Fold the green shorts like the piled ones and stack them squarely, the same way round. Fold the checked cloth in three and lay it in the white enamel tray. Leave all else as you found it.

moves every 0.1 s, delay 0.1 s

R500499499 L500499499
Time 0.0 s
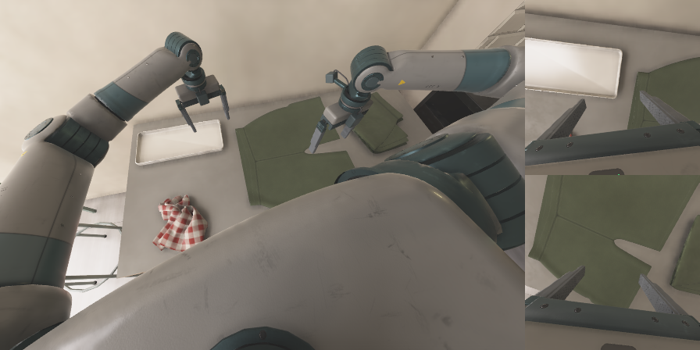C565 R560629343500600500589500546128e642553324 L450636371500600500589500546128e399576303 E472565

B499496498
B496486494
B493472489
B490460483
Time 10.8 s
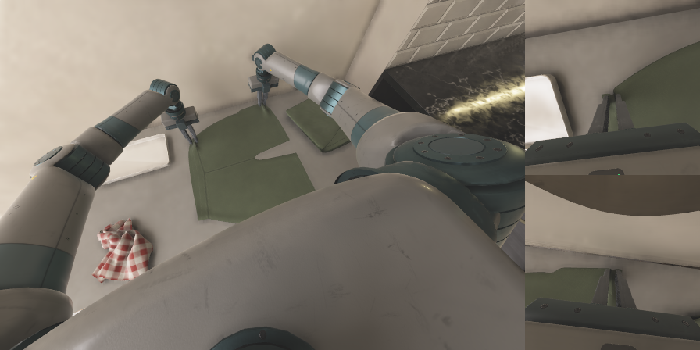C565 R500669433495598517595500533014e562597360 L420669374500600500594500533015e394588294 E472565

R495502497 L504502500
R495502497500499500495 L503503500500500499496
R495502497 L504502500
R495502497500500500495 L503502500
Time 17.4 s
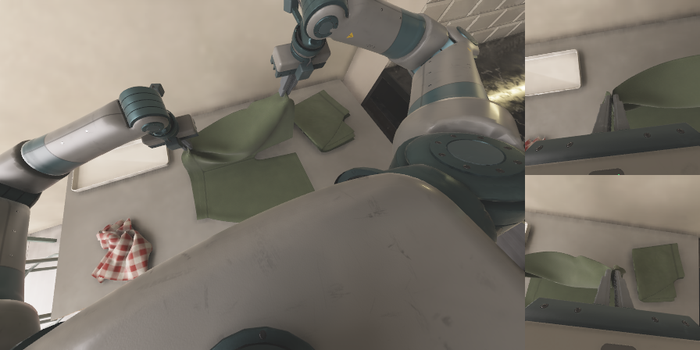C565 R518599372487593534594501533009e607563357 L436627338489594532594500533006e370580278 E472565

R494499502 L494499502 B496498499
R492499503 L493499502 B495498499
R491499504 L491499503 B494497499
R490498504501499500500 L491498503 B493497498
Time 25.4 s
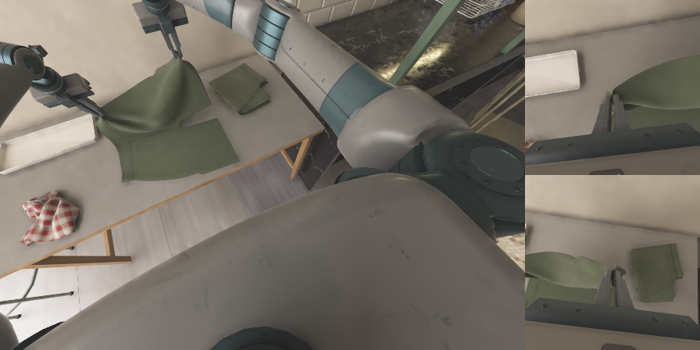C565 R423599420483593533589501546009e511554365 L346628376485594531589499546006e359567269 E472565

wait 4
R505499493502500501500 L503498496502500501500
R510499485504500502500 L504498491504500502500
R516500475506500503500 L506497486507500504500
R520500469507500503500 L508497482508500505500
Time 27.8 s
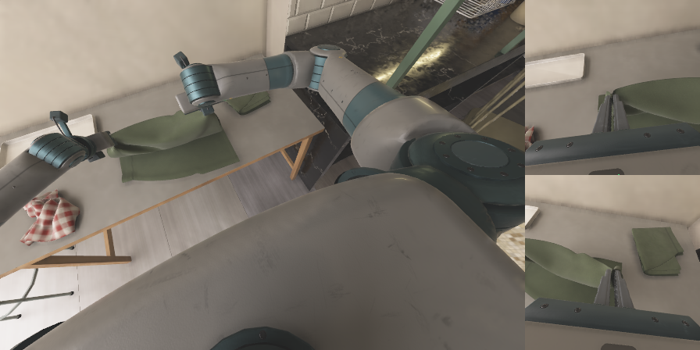C565 R448619373470577557589500546009e545578369 L358637349467571563589500546006e347582229 E472565

R514532474503500501500e503513496 L509517485507500503500
R514533475503500501500e500510496 L508518485506500504500
R513534476503500501500e500512496 L508519486506500504500
R512534478503500502500e500516494 L508519487506500503500
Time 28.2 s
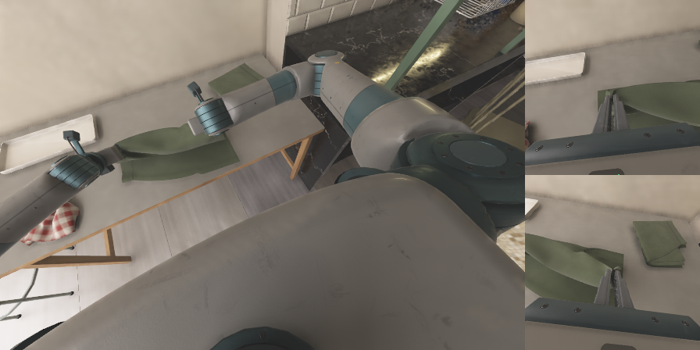C565 R453631364469574560589500546009e546582368 L361644344465564569589500546006e349589221 E472565

R510533481503500502500e499514495 L506518489506500503500
R509528485e497507497 L505515491505500503500
R507521489e496503498 L504512493504500502500
R505516492501500500500e498504498 L504509495
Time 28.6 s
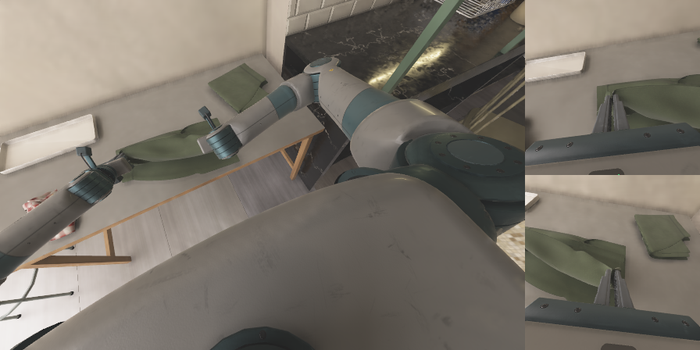C565 R455640359468571562589500546009e546585366 L362649341463559572589500546006e350593218 E472565

R504509495e499504498
Re500502499
L501500499
hold
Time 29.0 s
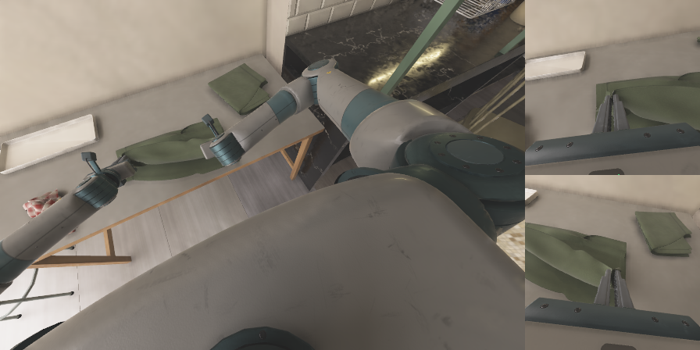C565 R456644357468571563589500546009e545586366 L363651340463558573589500546006e351595216 E472565

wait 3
L501498500
R502500500 L502498500
hold
hold
R502499500
L501499500
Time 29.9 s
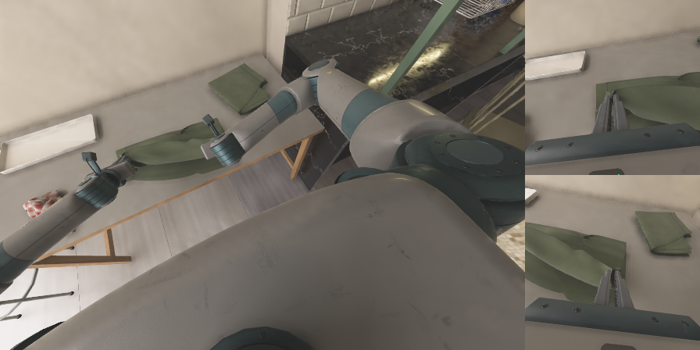C565 R457644357468571563589500546009e545586366 L363651340463558573589500546006e351595216 E472565

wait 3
R498493505500499501500 L500495502501500501500
R494486512500497501500 L498492504502501501500
R490477521500494500500 L496488508503501502500
R487471527500492500500 L495485511504502502500
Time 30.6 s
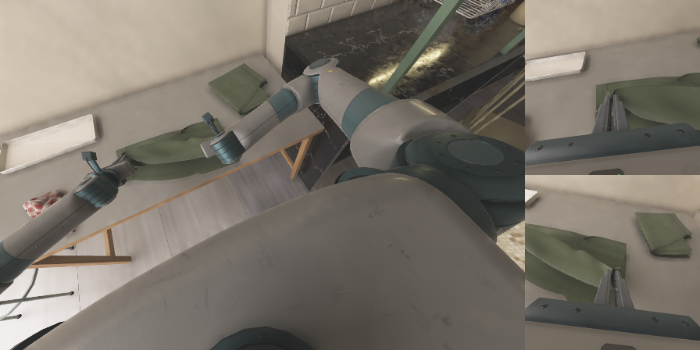C565 R456643359467571562588500547009e546585367 L363651341463557573589500546006e351595217 E472565

R485468531500491500500 L494483513505502502500
R484466533500490501500 L493482514505502503500
R483466533500490501500 L493482515505502503500
R483466534500490501500 L493483515505502503500
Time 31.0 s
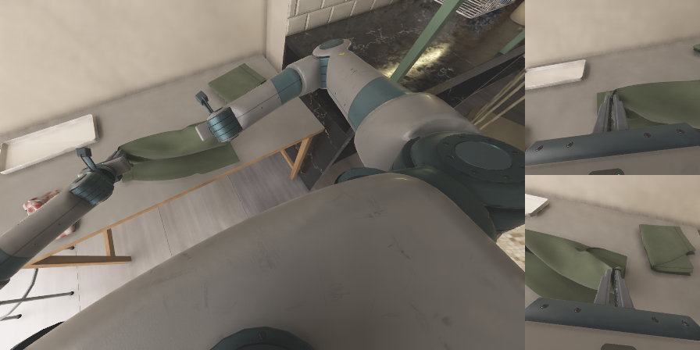C565 R451633369461571559583500555009e550574370 L361646345463552577590500544006e351594217 E472565

R482467534500489501500 L492483516505503503500
R483468535501488501500 L491483517506503503500
R483469536501487501500 L491483518507504503500
R483470536501487502500 L491483519507504503500e499498506
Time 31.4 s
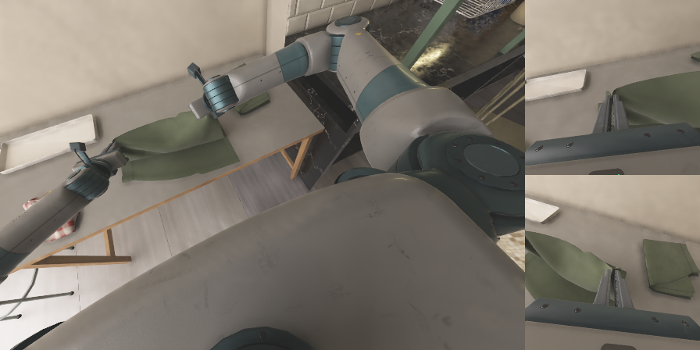C565 R445623380454571554576500565009e555563372 L358641350464547581591500541006e351593218 E472565

R482470537501487502500 L490483520507504503500e499498507
R482471537501486502500 L490484521507504503500e500499508
R482472537502485502500 L490485521508505503500
R483473536502485503500 L489485521509505503500
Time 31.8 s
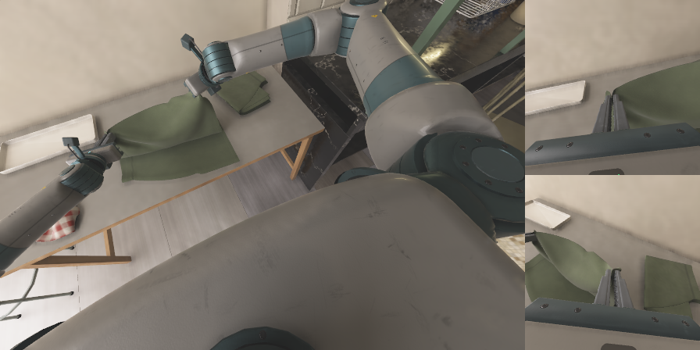C565 R438613392445569546565500576009e559555373 L354635357466539586593500537006e350593220 E472565

R485475533503485505500 L490485520510506503500
R488478527504486507500 L492487517510506503500
R491483520506489511500 L495490513509505503500
R494488513508493516500 L497493508508504503500
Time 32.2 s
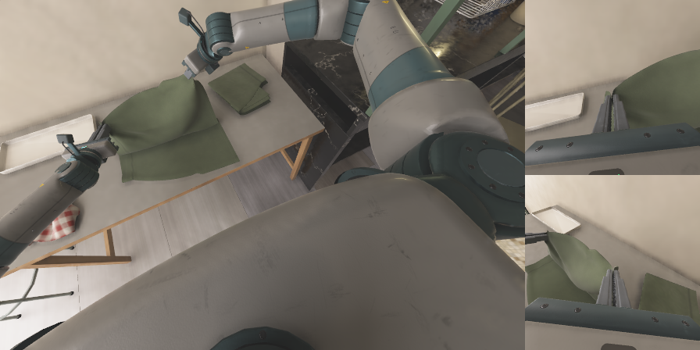C565 R433605404435566538551501586004e561549373 L351631364471529591595500531006e352595221 E472565

R497492509509495519500 L498494506508503502500
R498493507509496520500 L498495505508503502500
R498493505509497520500 L498496505508503502500
R498493504509497520500 L498496504508503502500
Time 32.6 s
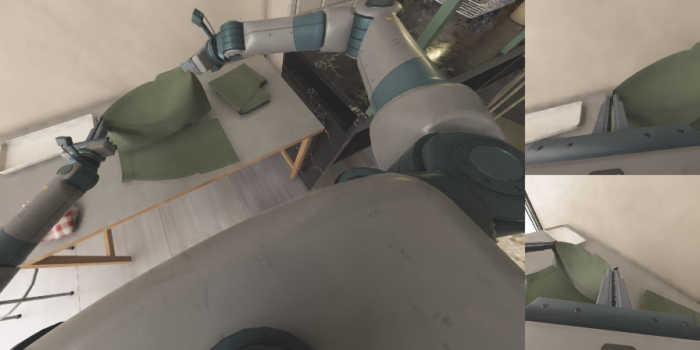C565 R430602408421549538544502590004e568558372 L349629367474520595596500526006e354600220 E472565

R498494504509497520500e513568481 L498496503508503502500
R499494505509497521500e509574476 L499496503507504502500
R500495505509497521500e503578471 L500496503507504502500
R500495504509497521500e497577467 L499496503508503502500
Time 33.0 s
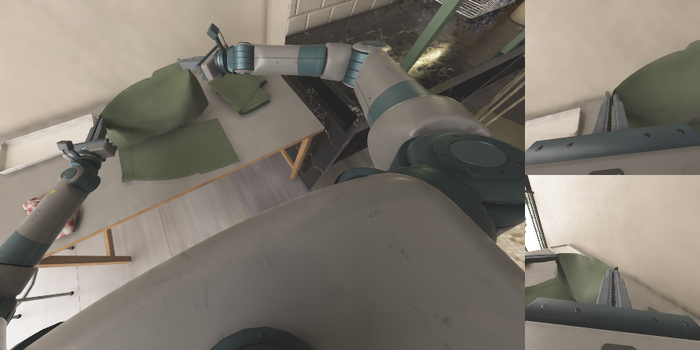C565 R429600409411527538540502592004e572578367 L348628368478511597597500522006e359607219 E472565

R501496504510498521500e491574464 L500496503508503502500
R501497503510498521500 L499498501508503502500
R502498502508499519500 L499498500507503502500
R502499501507499516500 L499500499506502501500
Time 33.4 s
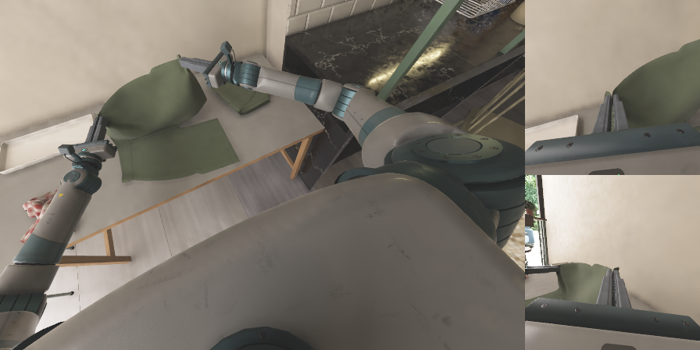C565 R428599411407502536536501593004e571601357 L348627370482502598598500518006e367617219 E472565

R501498500505499513500
R501499500504499509500 L500499498503500501500
R501498500503500506500
R501498499 L501499499
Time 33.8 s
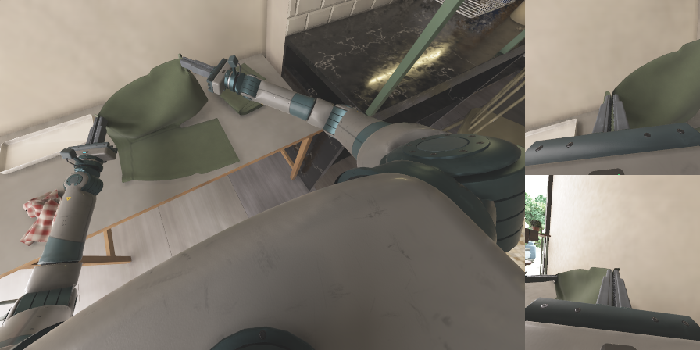C565 R429599411407485534534501594004e568612350 L347628370484497599599500516006e375625219 E472565

L500498499501500500500
hold
L501498500
hold
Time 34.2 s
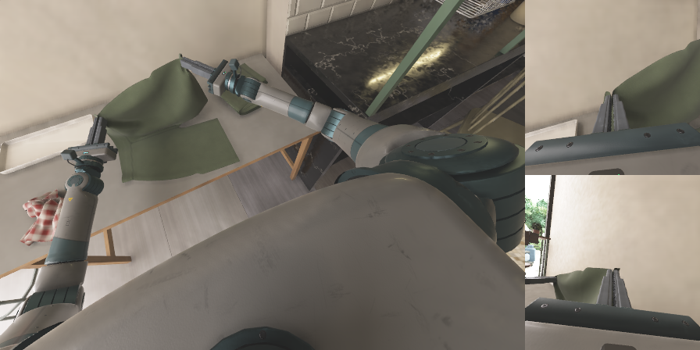C565 R429599411408482534534500594004e567613349 L347628370484496599599500516006e377627220 E472565

hold
hold
R500498499
hold
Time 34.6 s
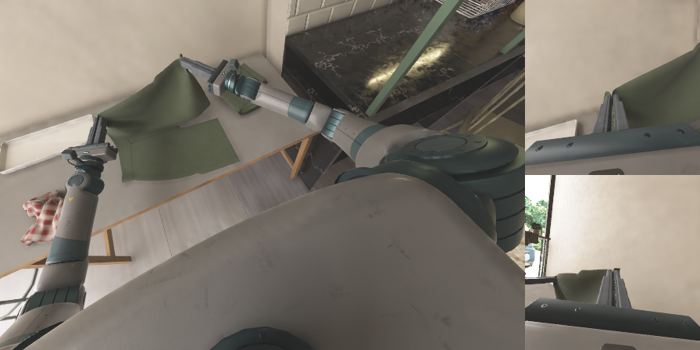C565 R429599411408482534534500594004e567613349 L348628370484496599599500516006e378627220 E472565

hold
hold
R501498499
hold
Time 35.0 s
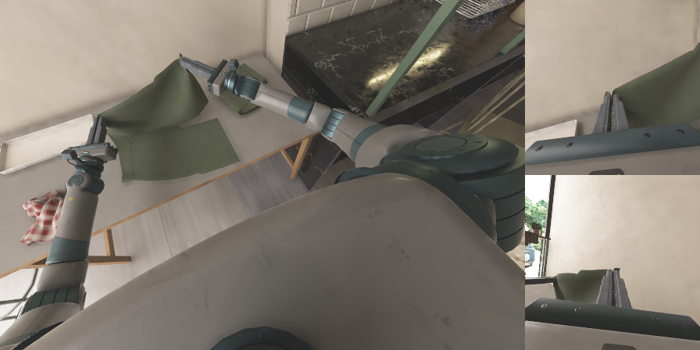C565 R429599411408482534534500594004e566613349 L348628370484496599599500516006e378627220 E472565

hold
hold
hold
hold
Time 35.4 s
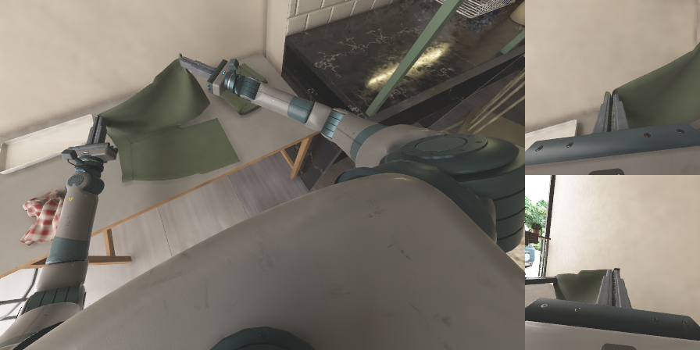C565 R429599411408482534534500594004e566613349 L348628370484496599599500516006e378627220 E472565

hold
hold
hold
hold
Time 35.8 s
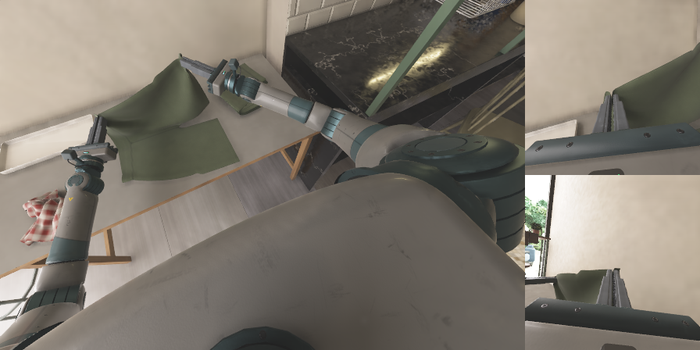C565 R429599411408482534534500594004e566613349 L348628370484496599599500516006e378627220 E472565

hold
hold
hold
hold
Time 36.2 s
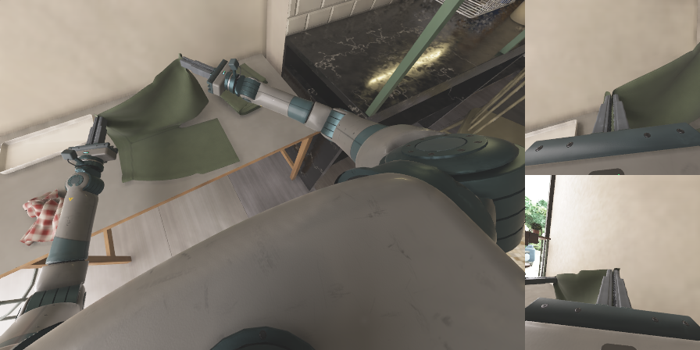C565 R429599411408482534534500594004e566613349 L348628370484496599599500516006e378627220 E472565

hold
hold
hold
hold
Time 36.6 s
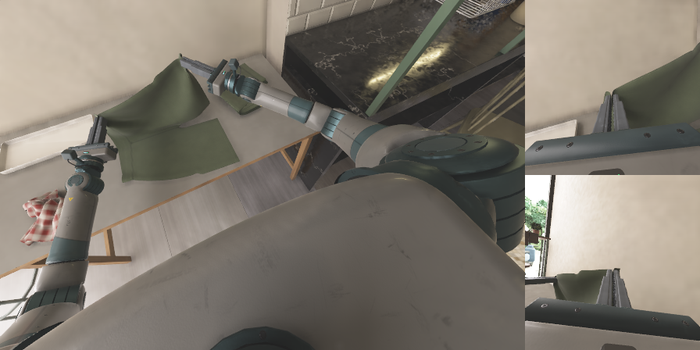C565 R429599411408482534534500594004e566613349 L348628370484496599599500516006e378627220 E472565

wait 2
R503501493 L504500495498500500500
R506505486e507504495 L507503489496500499500
R510511477500499500500e512511489 L509506483494500499500e467470482
R512516471e514516483 L510510479493501499500e467467481
